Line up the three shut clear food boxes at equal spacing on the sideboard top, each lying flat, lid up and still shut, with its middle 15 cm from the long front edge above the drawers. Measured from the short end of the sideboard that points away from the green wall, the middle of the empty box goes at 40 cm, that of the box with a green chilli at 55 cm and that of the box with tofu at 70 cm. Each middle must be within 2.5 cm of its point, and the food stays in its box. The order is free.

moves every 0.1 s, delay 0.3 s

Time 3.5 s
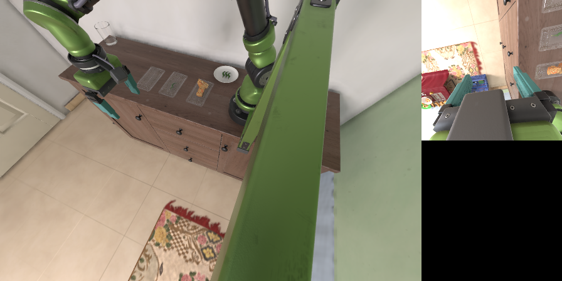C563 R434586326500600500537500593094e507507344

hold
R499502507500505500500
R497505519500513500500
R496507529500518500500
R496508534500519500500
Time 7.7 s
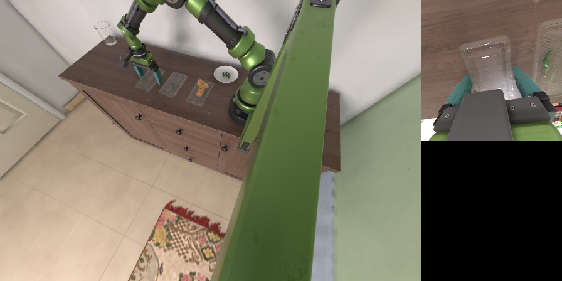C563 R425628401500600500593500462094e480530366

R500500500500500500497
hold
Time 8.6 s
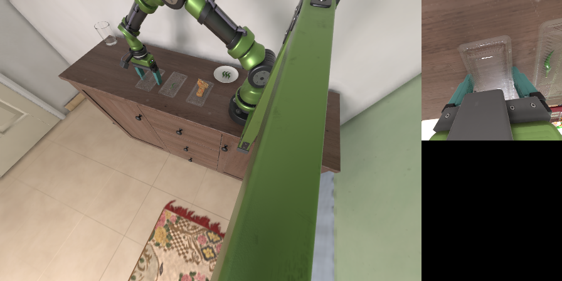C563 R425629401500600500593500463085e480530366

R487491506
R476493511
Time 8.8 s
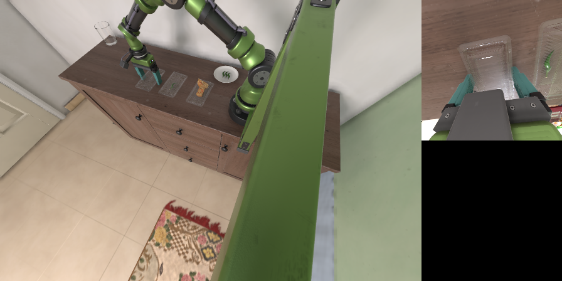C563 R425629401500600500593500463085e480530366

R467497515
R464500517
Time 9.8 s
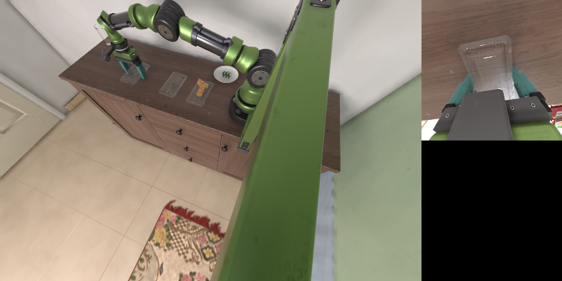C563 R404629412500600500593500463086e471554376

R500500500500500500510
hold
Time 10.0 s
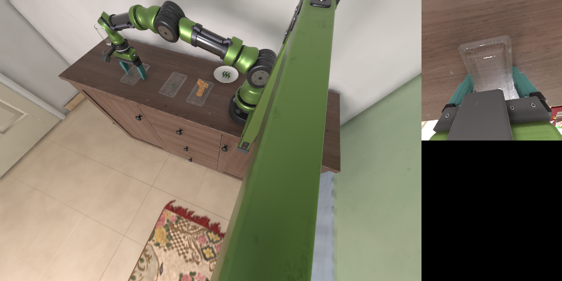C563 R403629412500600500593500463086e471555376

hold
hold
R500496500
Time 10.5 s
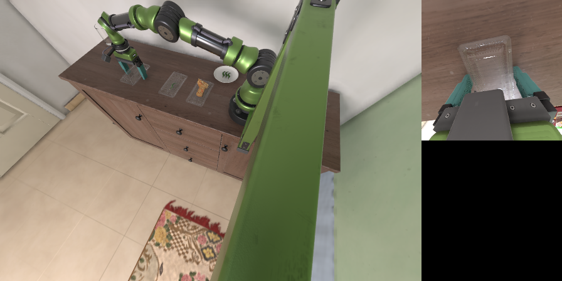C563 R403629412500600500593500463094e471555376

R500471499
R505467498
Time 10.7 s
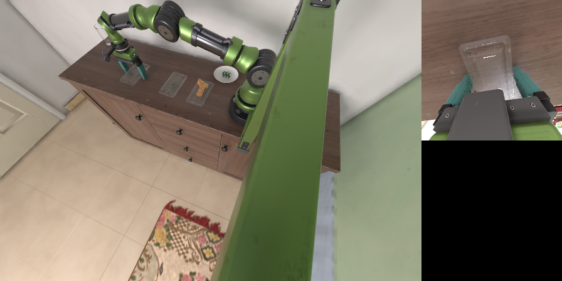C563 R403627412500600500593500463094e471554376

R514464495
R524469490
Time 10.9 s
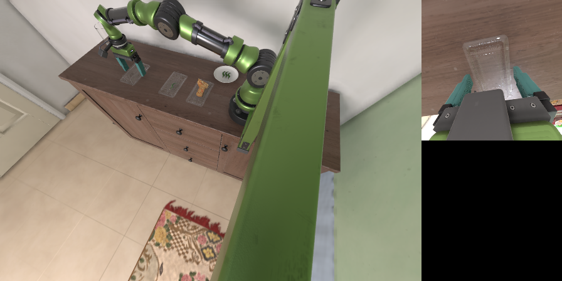C563 R403621411500600500593500463094e472551376

R534482486
R542494484
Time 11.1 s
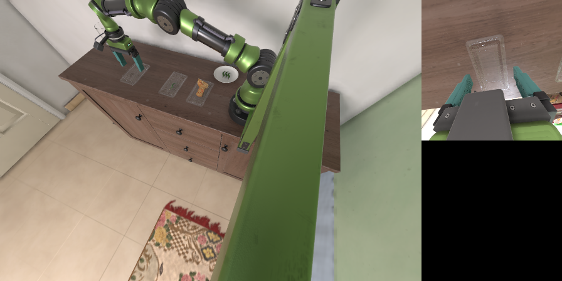C563 R406613411500600500593500463094e474544374

R546499482
R548500481
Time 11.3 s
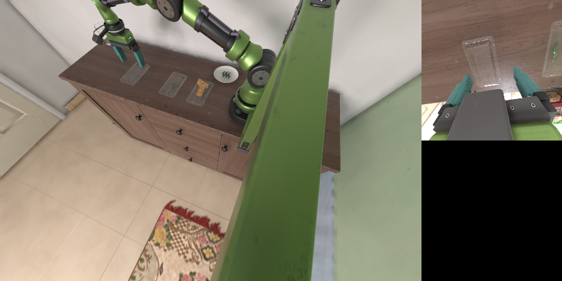C563 R413608408499600500593501463094e479533369

R548500481
R548501481500500499500
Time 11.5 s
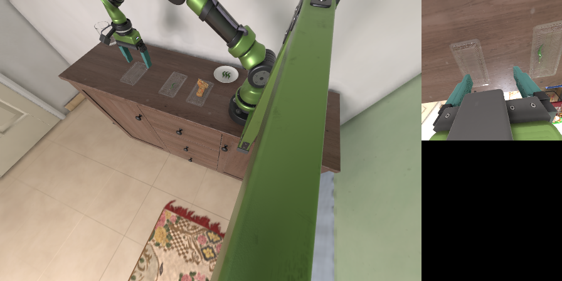C563 R423608404499600500593501463094e485524365

R548501481
R545503482
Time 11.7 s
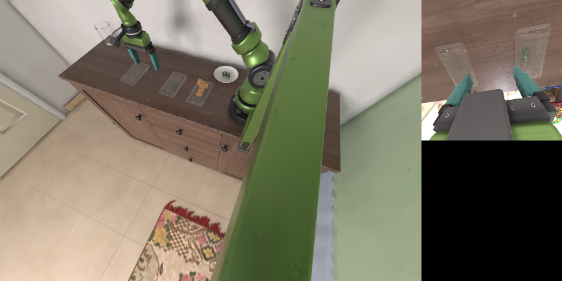C563 R433608400499600500593501463094e492516362

R537510486
R526516490
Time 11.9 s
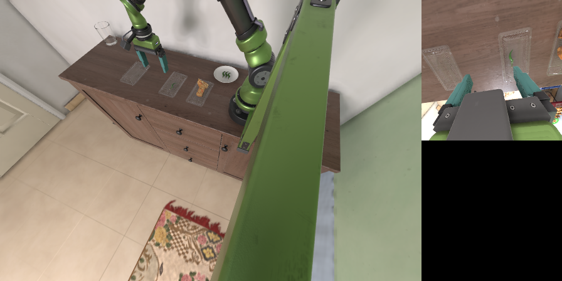C563 R443608396499600500593501463094e500511359

R514517495
R505513498
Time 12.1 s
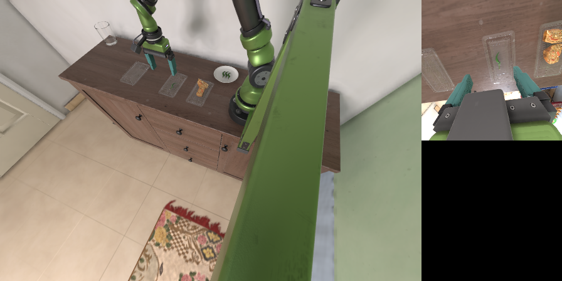C563 R452610392499600500593501463094e505507358

hold
hold
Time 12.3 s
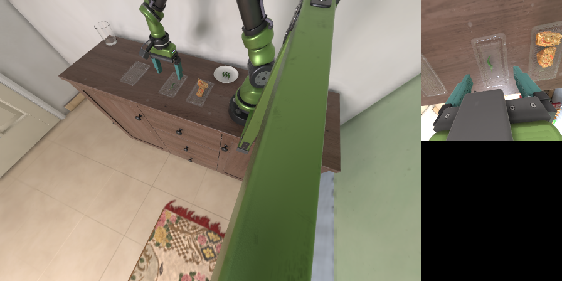C563 R455613391500600500593500463094e506507357

hold
R499507499
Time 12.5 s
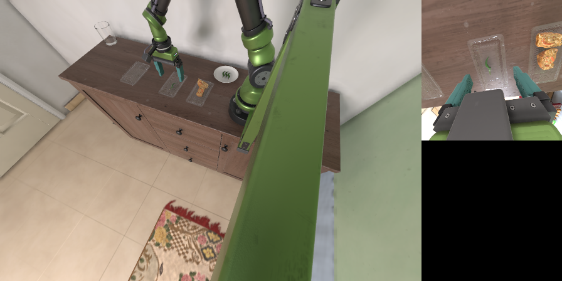C563 R455615391500600500593500463094e505508358

R499514499
R500515499
R499513500
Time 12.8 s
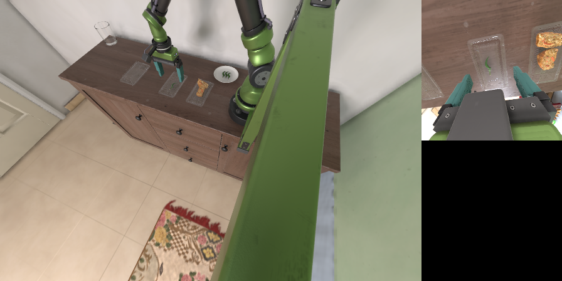C563 R455615391500600500593500463094e504508358

R499512500
R500512500
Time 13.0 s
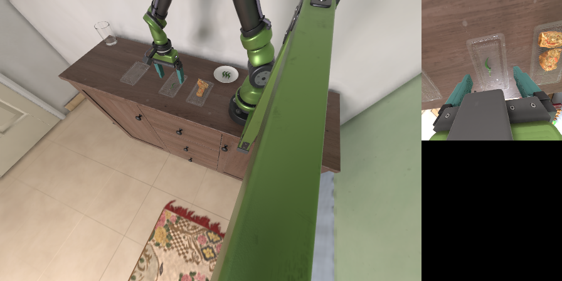C563 R455619391500600500593500463094e502509358

R500512500
R500512500
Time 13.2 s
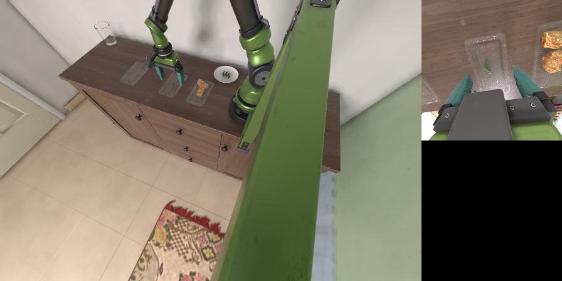C563 R455622391500600500593500463094e500510359

R500510500
R500509500500500500491
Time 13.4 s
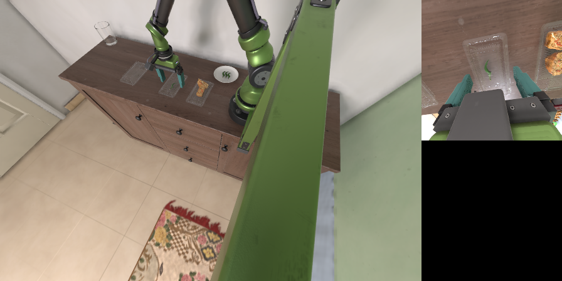C563 R455624391500600500593500463094e499511359

R500506500
R500503500
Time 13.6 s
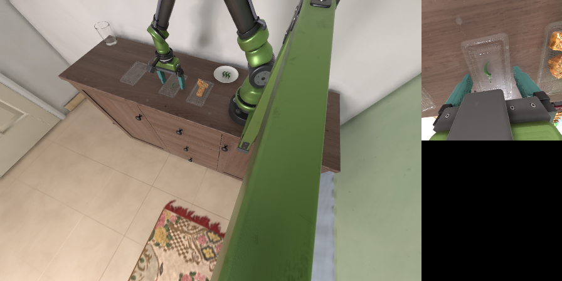C563 R455627390500600500593500463094e497512359

hold
hold
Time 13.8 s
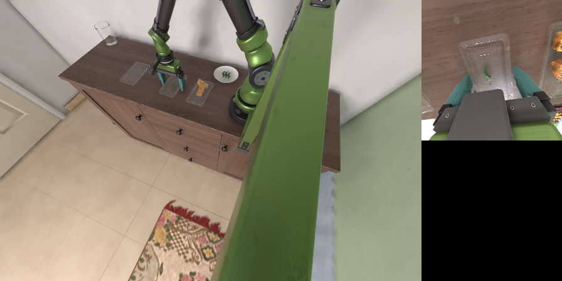C563 R455628390500600500593500463094e496513360

R500500500500500500497
hold
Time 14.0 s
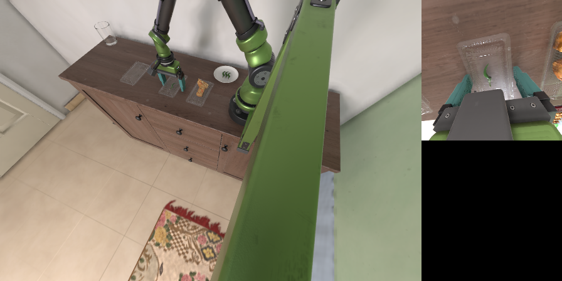C563 R455629390500600500593500463086e496513360

hold
R500500500500500500496
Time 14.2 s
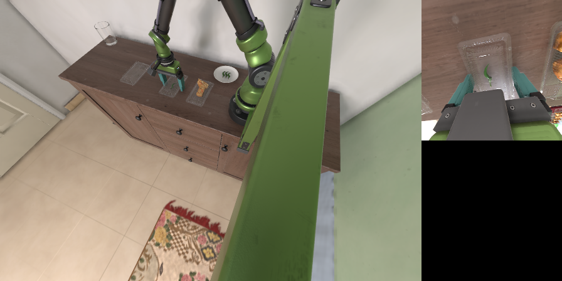C563 R455629390500600500593500463086e496513360

R500500500500500500508
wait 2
R492495503
R482490508
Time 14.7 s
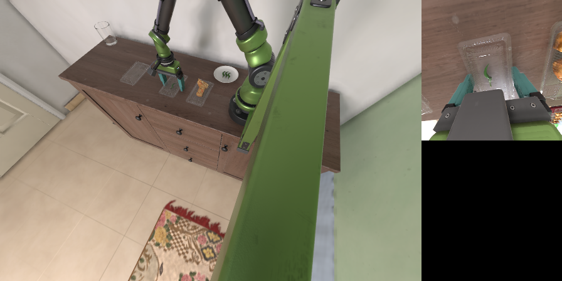C563 R455629390500600500593500463085e496513360

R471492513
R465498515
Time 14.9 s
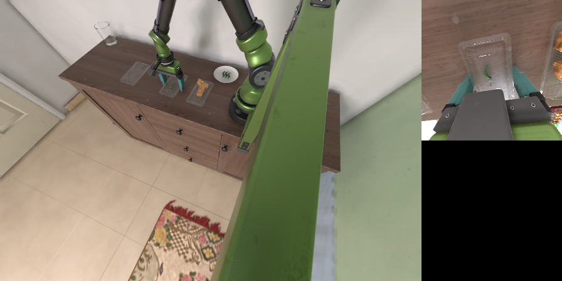C563 R455629391500600500593500463085e496513360

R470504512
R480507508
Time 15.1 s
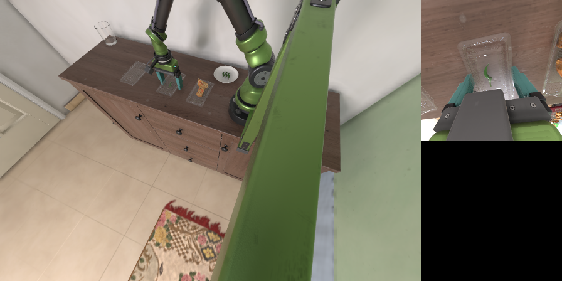C563 R450626393500600500593500463086e494515361

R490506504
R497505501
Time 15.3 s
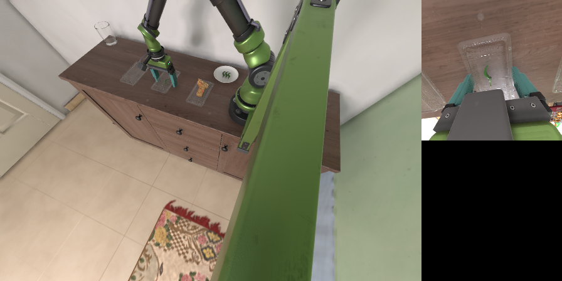C563 R442626396500600500593500463086e489519362

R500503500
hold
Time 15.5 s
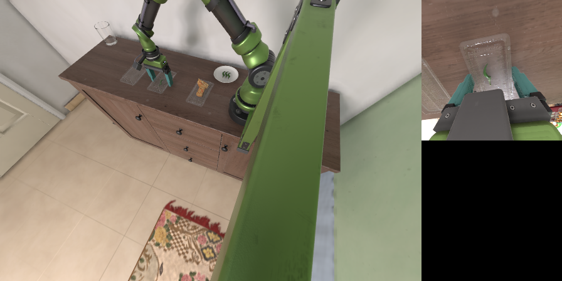C563 R439628397500600500593500463086e487521363

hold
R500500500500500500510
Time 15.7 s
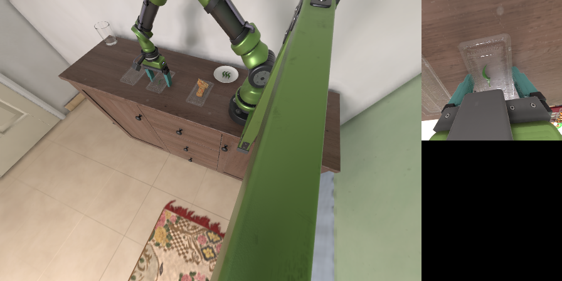C563 R438629398500600500593500463086e487522363

hold
hold
